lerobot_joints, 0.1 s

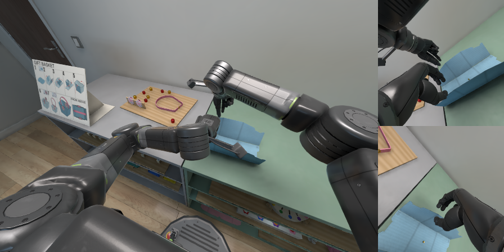R joints 94 -2 -85 68 56 -92 65, 560 68 127, -9 -17 -98, 100 -1 -9, 23, tips 15 28 124, 24 66 125, 7 65 125, -10 40 66, -21 39 60. L joints 59 26 -61 138 15 -113 69, 413 70 127, 30 0 -95, -95 2 -30, 22, tips 15 -28 124, 23 -66 126, 6 -65 125, -10 -40 66, -21 -39 60. Torso joints 278. Base. Head 22 44. Camera 95 30 509, 63 27 -73, 37 -93 -2
{"right_j1.pos": 94.2, "right_j2.pos": -2.5, "right_j3.pos": -85.2, "right_j4.pos": 67.9, "right_j5.pos": 56.0, "right_j6.pos": -91.5, "right_j7.pos": 65.2, "right_grip.pos": 24, "right_thumb_x.pos": 15.2, "right_thumb_y.pos": 27.8, "right_thumb_z.pos": 124.2, "right_index_x.pos": 23.6, "right_index_y.pos": 65.6, "right_index_z.pos": 125.4, "right_middle_x.pos": 6.7, "right_middle_y.pos": 65.4, "right_middle_z.pos": 125.4, "right_ring_x.pos": -9.8, "right_ring_y.pos": 40.5, "right_ring_z.pos": 65.6, "right_little_x.pos": -21.1, "right_little_y.pos": 38.7, "right_little_z.pos": 59.6, "left_j1.pos": 59.2, "left_j2.pos": 26.4, "left_j3.pos": -61.4, "left_j4.pos": 137.7, "left_j5.pos": 15.3, "left_j6.pos": -113.4, "left_j7.pos": 69.5, "left_grip.pos": 23, "left_thumb_x.pos": 14.6, "left_thumb_y.pos": -28.5, "left_thumb_z.pos": 124.2, "left_index_x.pos": 23.4, "left_index_y.pos": -65.6, "left_index_z.pos": 125.6, "left_middle_x.pos": 6.0, "left_middle_y.pos": -65.2, "left_middle_z.pos": 125.0, "left_ring_x.pos": -9.6, "left_ring_y.pos": -39.8, "left_ring_z.pos": 65.8, "left_little_x.pos": -21.4, "left_little_y.pos": -39.0, "left_little_z.pos": 59.6, "t1.pos": 278.5, "forward.pos": 0.0, "left.pos": 0.0, "turn_left.pos": 0.0, "pan.pos": 21.7, "tilt.pos": 43.8}

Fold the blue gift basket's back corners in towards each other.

{"right_j1.pos": 94.1, "right_j2.pos": -2.6, "right_j3.pos": -85.2, "right_j4.pos": 67.9, "right_j5.pos": 55.9, "right_j6.pos": -91.5, "right_j7.pos": 65.3, "right_grip.pos": 24, "right_thumb_x.pos": 15.1, "right_thumb_y.pos": 27.1, "right_thumb_z.pos": 124.2, "right_index_x.pos": 22.9, "right_index_y.pos": 66.0, "right_index_z.pos": 125.5, "right_middle_x.pos": 6.7, "right_middle_y.pos": 65.8, "right_middle_z.pos": 125.1, "right_ring_x.pos": -9.9, "right_ring_y.pos": 40.6, "right_ring_z.pos": 65.5, "right_little_x.pos": -20.9, "right_little_y.pos": 39.0, "right_little_z.pos": 59.7, "left_j1.pos": 59.2, "left_j2.pos": 25.8, "left_j3.pos": -61.8, "left_j4.pos": 137.6, "left_j5.pos": 14.3, "left_j6.pos": -114.4, "left_j7.pos": 70.1, "left_grip.pos": 23, "left_thumb_x.pos": 14.6, "left_thumb_y.pos": -28.6, "left_thumb_z.pos": 124.2, "left_index_x.pos": 23.1, "left_index_y.pos": -64.9, "left_index_z.pos": 125.1, "left_middle_x.pos": 6.0, "left_middle_y.pos": -65.3, "left_middle_z.pos": 125.0, "left_ring_x.pos": -9.6, "left_ring_y.pos": -39.8, "left_ring_z.pos": 66.0, "left_little_x.pos": -21.0, "left_little_y.pos": -39.0, "left_little_z.pos": 59.5, "t1.pos": 278.5, "forward.pos": 0.0, "left.pos": 0.0, "turn_left.pos": 0.0, "pan.pos": 21.7, "tilt.pos": 43.8}
